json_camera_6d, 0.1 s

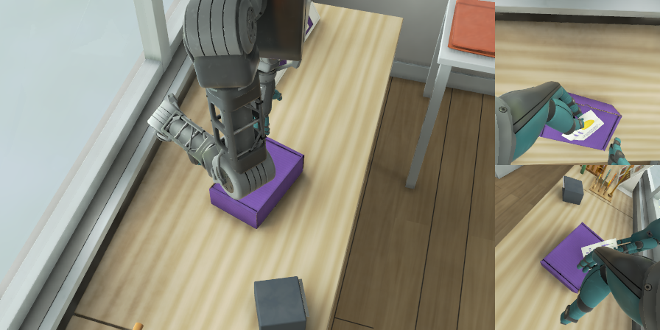R 68 -141 1739, 25 30 92, -38 91 -19, 90, tips 15 -6 124, 21 99 126, 4 99 125, -13 100 122. L -68 -49 1691, 87 1 49, 36 -68 -64, 0, tips 15 -41 124, 21 -53 125, 3 -50 126, -13 -47 121. Base. Camera 1455, -2 -62 -78
{"right": {"position": [0.068, -0.141, 1.739], "rotation": [0.891, 0.301, -0.341, -0.379, 0.906, -0.189], "gripper": 0.090, "thumb": [0.015, -0.006, 0.124], "index": [0.021, 0.099, 0.126], "middle": [0.004, 0.099, 0.125], "ring": [-0.013, 0.100, 0.122]}, "left": {"position": [-0.068, -0.049, 1.691], "rotation": [-0.329, -0.733, 0.595, 0.363, -0.680, -0.637], "gripper": 0.000, "thumb": [0.015, -0.041, 0.124], "index": [0.021, -0.053, 0.125], "middle": [0.003, -0.050, 0.126], "ring": [-0.013, -0.047, 0.121]}, "base": [0.000, 0.000, 0.000]}

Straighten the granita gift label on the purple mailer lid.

{"right": {"position": [0.068, -0.140, 1.739], "rotation": [0.891, 0.301, -0.341, -0.379, 0.906, -0.189], "gripper": 0.090, "thumb": [0.015, -0.006, 0.124], "index": [0.021, 0.099, 0.126], "middle": [0.004, 0.099, 0.125], "ring": [-0.013, 0.100, 0.122]}, "left": {"position": [-0.068, -0.048, 1.691], "rotation": [-0.329, -0.733, 0.596, 0.364, -0.680, -0.636], "gripper": 0.000, "thumb": [0.016, -0.053, 0.120], "index": [0.020, -0.047, 0.123], "middle": [0.004, -0.047, 0.123], "ring": [-0.013, -0.047, 0.121]}, "base": [0.000, 0.007, -0.067]}
